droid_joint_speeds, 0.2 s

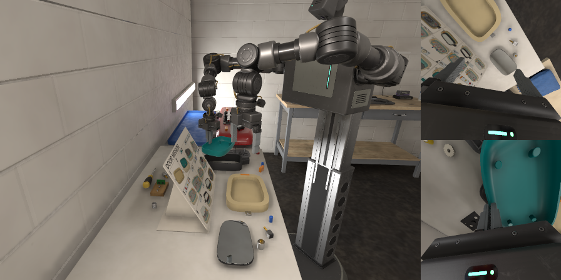R joints 90 50 -119 108 -63 -9 117, 454 -365 140, 1 -1 -100, -49 87 -1, 3. L joints 106 9 -111 79 -75 19 160, 585 105 309, 0 0 -100, 0 100 0, 110. Torso joints 943. Base. Camera 1090 738 625, -47 -81 -35, -86 50 0

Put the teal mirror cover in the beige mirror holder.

[0.14, -0.60, -0.14, 0.24, 0.04, 0.00, -0.53, 1.00, 0.05, 0.00, 0.02, 0.01, -0.03, 0.04, 0.00, 0.00, -0.026, 0.000, 0.000, 0.00]
